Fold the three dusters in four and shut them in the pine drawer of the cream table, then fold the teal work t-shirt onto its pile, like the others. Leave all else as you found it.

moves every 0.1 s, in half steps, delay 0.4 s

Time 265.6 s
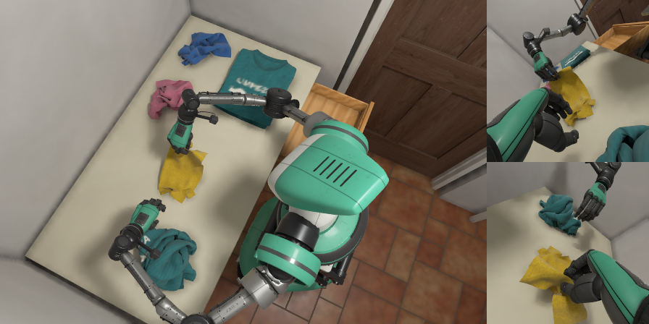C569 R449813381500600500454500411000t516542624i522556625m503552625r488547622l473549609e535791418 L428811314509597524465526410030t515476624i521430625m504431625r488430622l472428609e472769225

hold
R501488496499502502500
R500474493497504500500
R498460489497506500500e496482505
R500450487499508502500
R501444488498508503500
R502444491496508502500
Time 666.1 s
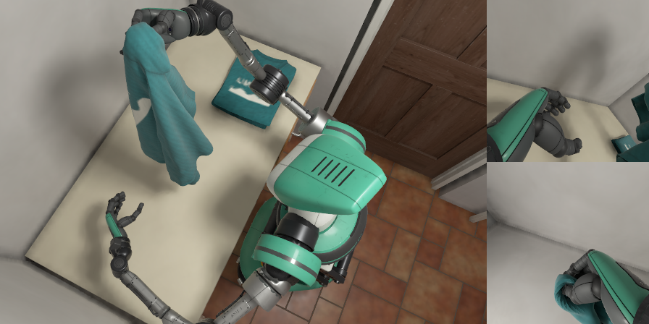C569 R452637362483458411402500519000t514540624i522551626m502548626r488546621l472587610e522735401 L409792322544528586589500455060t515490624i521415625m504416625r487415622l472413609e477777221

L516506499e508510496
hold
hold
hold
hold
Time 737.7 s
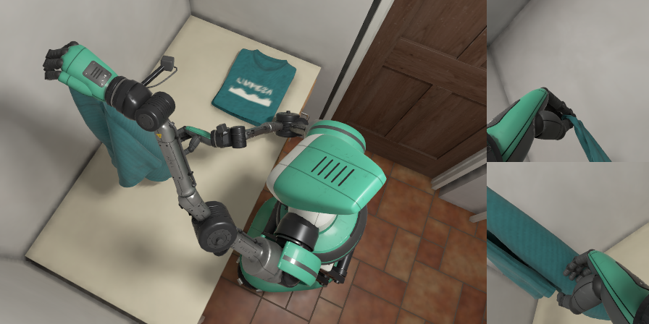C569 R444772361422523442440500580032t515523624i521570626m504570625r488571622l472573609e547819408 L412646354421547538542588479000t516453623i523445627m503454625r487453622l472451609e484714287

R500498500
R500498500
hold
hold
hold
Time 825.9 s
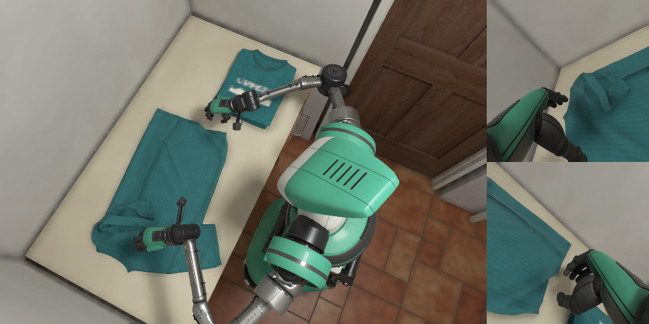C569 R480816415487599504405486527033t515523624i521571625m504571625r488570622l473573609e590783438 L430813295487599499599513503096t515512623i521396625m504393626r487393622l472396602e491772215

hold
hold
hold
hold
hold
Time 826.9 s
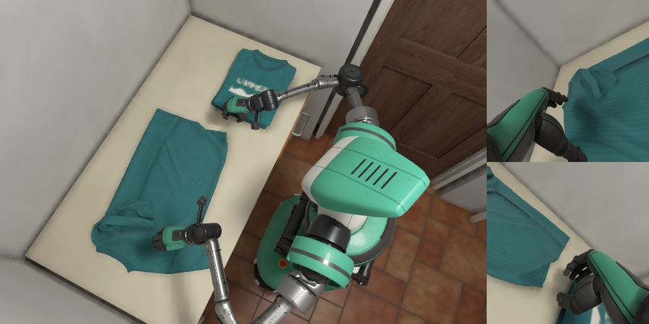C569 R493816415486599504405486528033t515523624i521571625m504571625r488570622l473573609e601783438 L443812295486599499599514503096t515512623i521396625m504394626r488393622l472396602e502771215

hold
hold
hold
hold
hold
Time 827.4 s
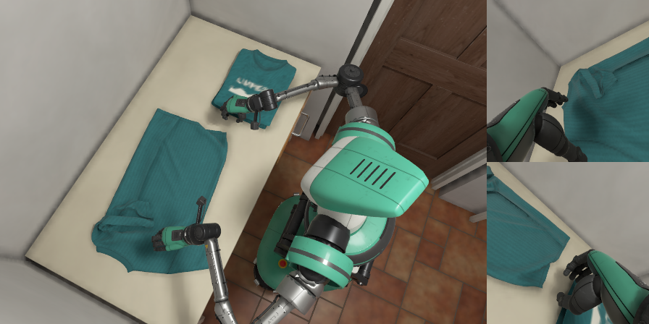C569 R492816415486599504405486528033t515523624i521571625m504571625r488570622l473573609e601783438 L443812295486599499599514503096t515512623i521396625m504394626r487393622l472396602e502771215

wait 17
R496504499t500496500i500503500m500503500r500504500l500504500 L508504496500502497500t500492502i500502501m500503500r500503500l500502501
R490508497500502497500 L516510492501506496500t500487502i500508501m500509500r500508500l500506503
R484514495498504496500m500503500 L526516489499510494500t500485501i500511500m500511500r500512500l500508504
R479516494498504496500 L531520486500512493500t500489500i500510500m500511500r500512500
R478520496499504494500 L535524484499512492500t500491499i500509499m500511499r500512500l500505502
R478520496499504494500 L536526485500512490500t500489500i500511500m500512500r500512500l500508503
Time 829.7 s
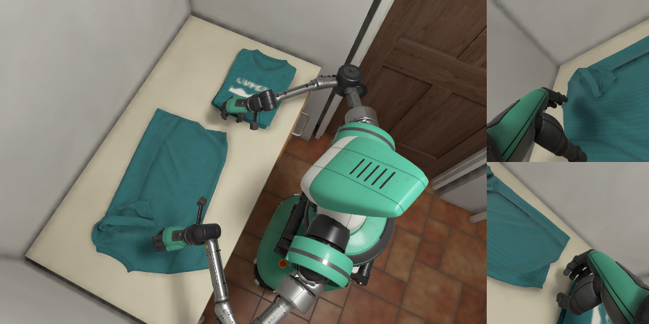C569 R492816415487599504405486528036t515521624i521572625m504573625r488573622l473575609e601784438 L444813295487599499599513502096t515508624i521398625m504396626r488395622l472398603e503771215

R481520496499504494500 L534526485500514490500t500487500i500511500m500512500r500512500l500512502
R481522496498504496500 L531526486500514490500t500495500i500511500m500512500r500511500l500515501
R482522497498504496500 L532526487499512492500t500498500i500505500m500505500r500505500l500511500
R482524497499504494500 L532526487499512492500t500498500i500504500m500505500r500504500l500505500
R484524498499504494500 L534528485499510492500
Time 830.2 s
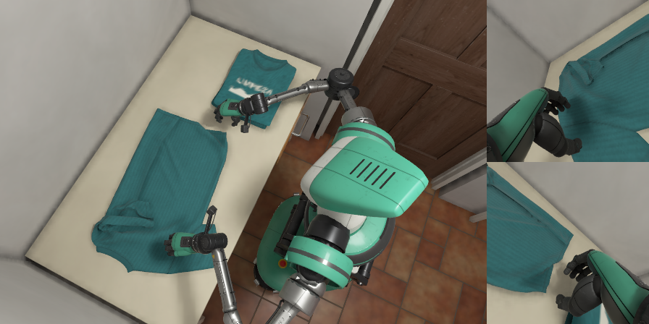C569 R486821414492600503406491532040t515519624i521574625m504575625r488574622l473577609e593787436 L452819291494600500599506491057t515488624i521417626m504415625r488416622l472410609e509770209

R485526496496504495500 L531530486500508493500i500502500m500501500
R487526498496504495500 L531530486499508494500t501488498i500507499m500503499
R487528498498504496500 L531530486499508494500t500499500i500500499m500501500
R487528498499504494500 L530530487499508494500i500498500
R487528498499504494500 L528530489499508494500
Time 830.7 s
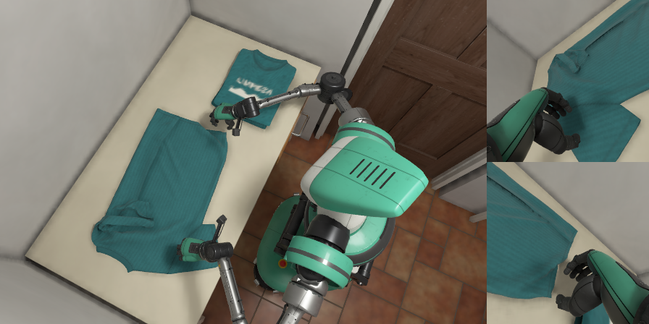C569 R482828413497600502406496535040t515519624i521574625m504575625r488574622l473577609e587790434 L461827287501600499598499481042t515482625i521426626m504425625r488425622l472423609e516768204

R490522500 L522526491500506497500m500499500
R494518501500502497500 L516518492500504497500
L509510494
hold
L500500500
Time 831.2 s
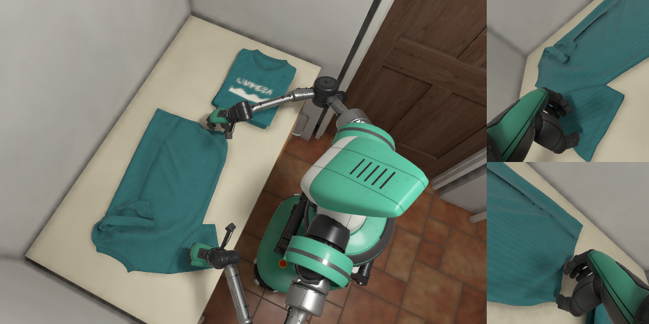C569 R479834412501600499408502538040t515519624i521574625m504575625r488574622l473577609e582794431 L468834284506600499596494474039t515480624i521426625m504426625r488425622l472423609e522766201

hold
R500500500
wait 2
R498506499 L503506500
R498512499 L505512496500500503500
R496522499 L508522493501500506500
R494526501499502502500 L509526492501500506500
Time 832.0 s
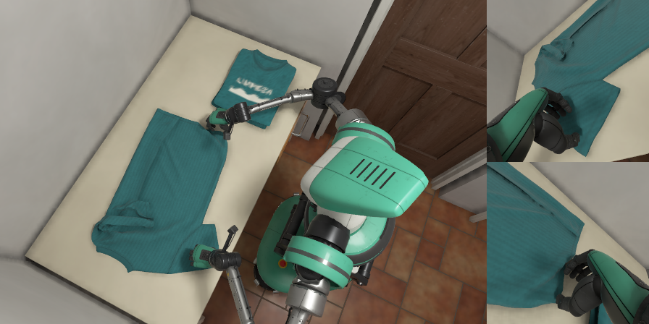C569 R478837412503600499408503539040t515519624i521574625m504575625r488574622l473577609e581794431 L470837283507600498596493473040t515481625i521426625m504425625r488425622l472423609e523766200

R496524499 L509524494502500504500
R498518499 L507516498502500504500
R498508499 L504508498
hold
hold
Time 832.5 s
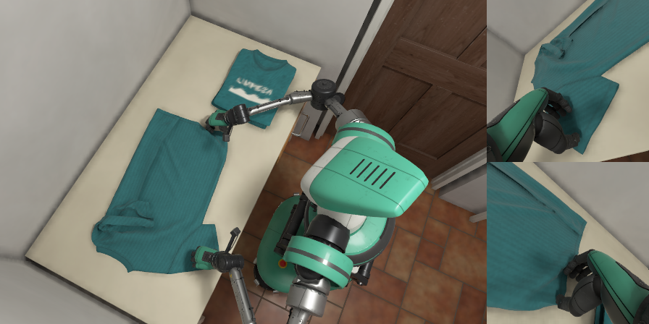C569 R477840412503600499408503539040t515519624i521574625m504575625r488574622l473577609e580796430 L471840282504600498596495473040t515481625i521426625m504425625r488425622l472423609e524765200

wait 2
R500502500 L500502500
R500504500 L500504500
L500506500
R500504500 L500506500
L500508500
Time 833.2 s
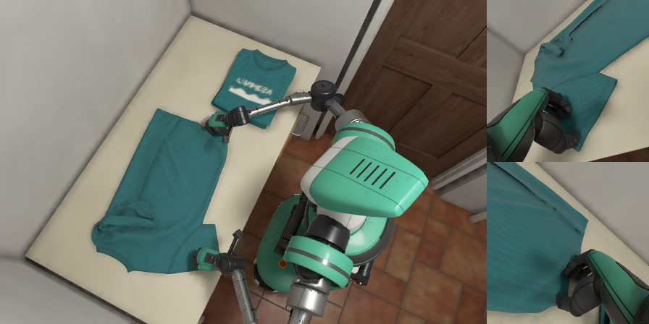C569 R476843412502600499408502540040t515519624i521574625m504575625r488574622l473577609e580797429 L472843281502600499596498473040t515481625i521426625m504425625r488425622l472423609e524765200

R501506498 L500508500
Ri500501501 L501508498
hold
R500508500
Rm501500501 L500508500
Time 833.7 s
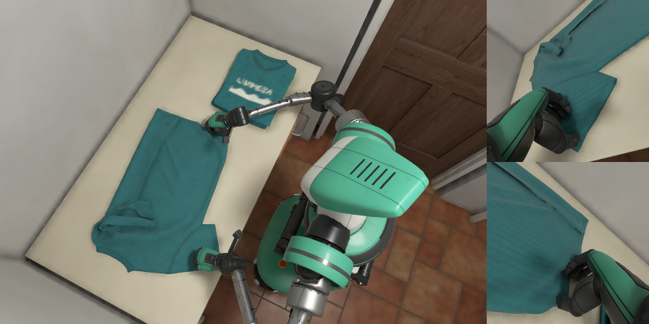C569 R476844412502600499408502540040t515519624i521574625m504574625r488574622l473577609e580797429 L472845282502600499596498472040t515481625i521426625m504426625r488425622l472423609e524766200

Rt500500501 Lm500500501
Ri500502500 Li500499501
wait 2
Rm500501501 Li500498500
hold
Lt501499499m500499500
Rt500507499i500495500m499495500r500494500l500494500 Lt500494500i500504500m500505500r500505500l500505500
Lt500495500
Ri500494500m500495500r500494499l500495500 Lt500496500i500505500r500505500l500505500
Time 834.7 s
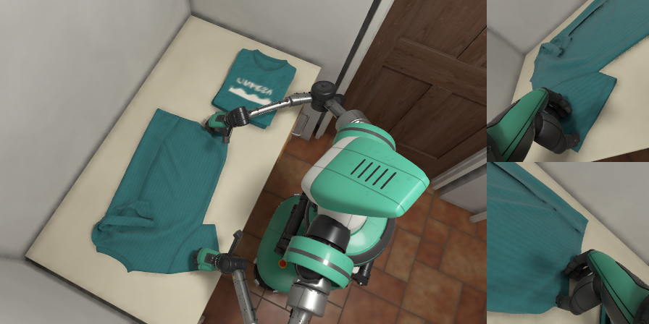C569 R476844412501600499408502540040t515519625i521574625m505574625r488574622l473577609e580797429 L472845282501600500596499472040t515481625i521426625m504426625r488425622l472423609e524766200

Rt500504500i500494500m500495500r500494499l500495500 Lt500496500i500505500m500505500r500505500l500505500
R503510500t500503500i500494500m500495500r500495500l500495500 L503508500498500496500t500496500i500505500m500505500r500505500l500505500
R503510500500500497500t500503500i500494500m500495500r500496500l500495500 Lt500496500i500505500m500505500r500505500l500505500
Rt500504500i500494500m500495500r500495500l500495500 Lt500496500i500505500m500505500r500505500l500505500
R502510501498500496500t500504500i500494500m500495500r500495500l500495500 Lt500496500i500505500m500505500r500505500l501505500
Rt500505500i500494500m500495500r500495500l500495500 Lt500496500i500505500m500505500r500506500l501505500
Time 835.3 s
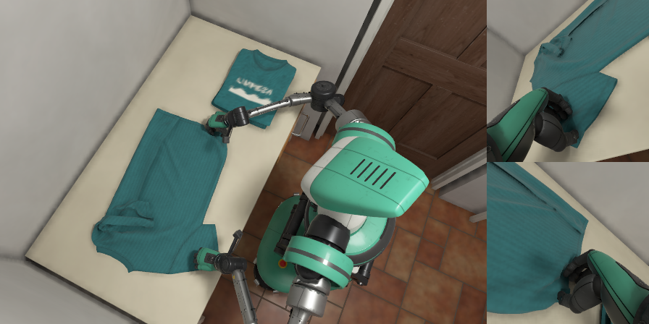C569 R476844412501600499408501540026t515526624i521567626m504566625r488565621l472568609e580797429 L472845282501600500596499472028t515475624i521431625m504432625r488433622l472431609e524766200

Rt500505500i500494500m500495500r500495500l500495500 L501508498499500494500t500496500i500505500m500505500r500506500l500505500
Rt500505500i500493500m500495500r500495500l500495500 Lt500495500i500505500m500505500r500506500l500505500
R503510500501500496500t500506500i500493499m500495500r500495500l500495500 Lt500495500i500505500m500505500r500506500l500505500
R501510498499500494500t500506500i500492499m500495500r500495500l501495500 L501510498498500496500t500495500i500504500m500505500r500506500l500505500
Rt500507500i500493499m500495500r500495500l501495500 Lt500495500i500504500m500505500r500506500l500505500
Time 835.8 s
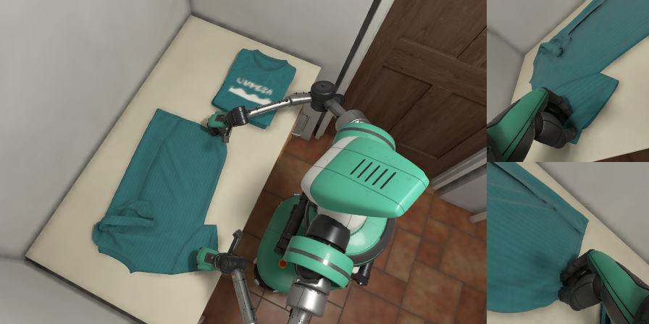C569 R476844412502600498408503540015t515530625i521560626m504559625r488559622l472561609e580797429 L472845282502600499596498472016t515470624i521438625m504439625r488440622l473438609e523766200

R500508500t500508499i500494498m500495500r500495500l500495500 L501508498t500494500i500504500m500505500r500505499l500505500
R500508503500500497500t500504499i500498499m500497500r500496500l500496500 L502508497498500496500t500493499i500504500m500505500l500505500
Rt501518494i499490497m501496498 Lt500491499i500505500m500506500
R500508500500500497500t503531486i498483493m501493496 L501508498499498494500t500496499i500506499m500501499
R500508500500500497500t505540478i497478489m501490494 Lt500487496i500505498m501504498
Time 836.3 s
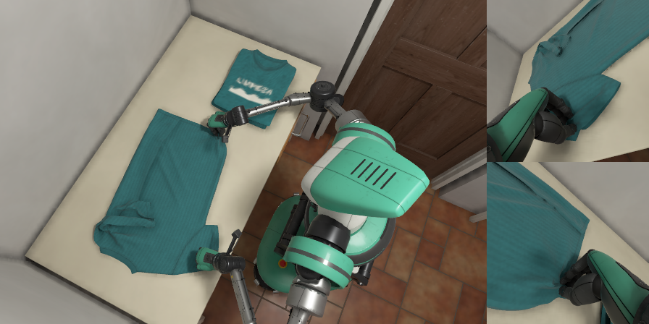C569 R476844412504600498408505540000t515536626i521550626m504551626r488550622l473552609e579797429 L472845282504600499596496472003t515464625i521445625m504447625r488451622l472447609e523766200

Lt502472489i499513494m501508496
Lt504460480i498519491m501512495
Rt506536480 Lt505457477i498522490m501513494
hold
hold
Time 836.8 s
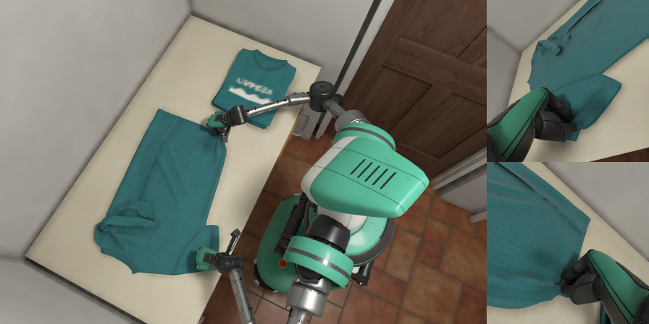C569 R476844412506600497408506539000t514540624i522549625m504549625r488547622l472549609e578797429 L472845282506600499596494473000t515463626i521448626m504449626r488453621l472451609e523766201

Li498522489
Lt505457477
L501508498498500499500i498522489
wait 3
R500504503 L497502500
R499500502 L492494501
R498494503500500497500 L485480504
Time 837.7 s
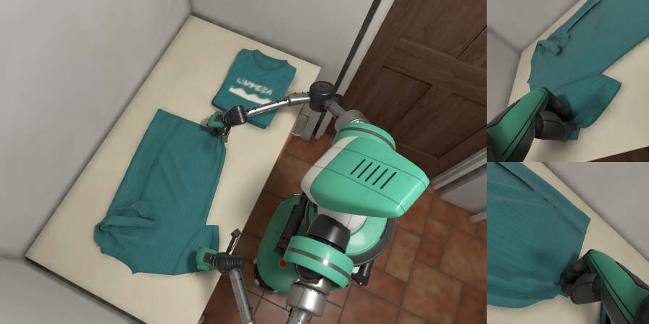C569 R476844412506600497408506539000t514542624i522549625m504549625r488547622l472549609e578797429 L472845282506600498596494472000t516462626i521448626m503451626r488453621l472451609e523766201

R496490502500498497500 L484468505
R496486502 L482464507
R496484502 L481464506
R496482502 L481464506
R496484502498498499500 L481464506
R496484502 L482466507
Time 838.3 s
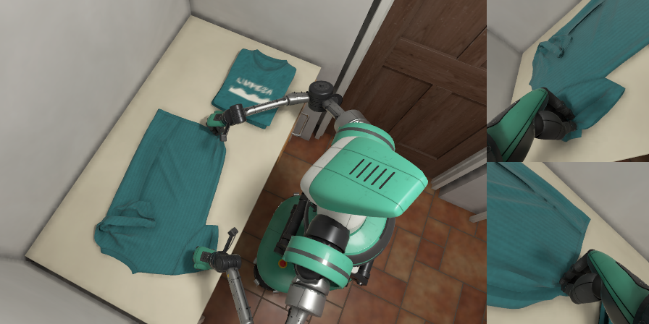C569 R476843412507600497408508539000t515543623i522549625m504549625r488547622l472549609e578797429 L470841282507600498596493473000t516461626i521447626m503451626r488453621l472451609e522766201

R496486502 L481466508499500502500
R498488503501500498500 L484472505
R498492503 L489480502
L496490502
R500498500 L499496502
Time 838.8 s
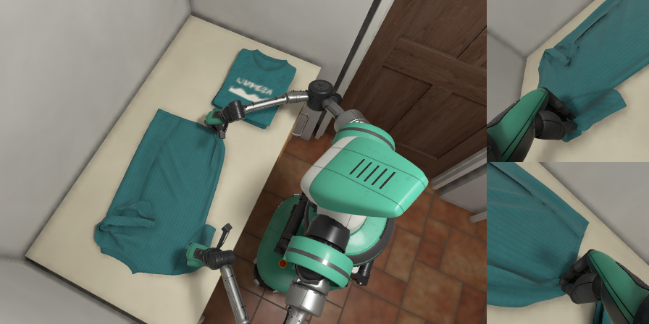C569 R475839413508600496408509538000t514543623i522550625m504549625r488547622l472549609e576795429 L465832284506600498596493472000t516461626i521447626m503451626r488453621l472451609e521766201

hold
hold
hold
hold
hold
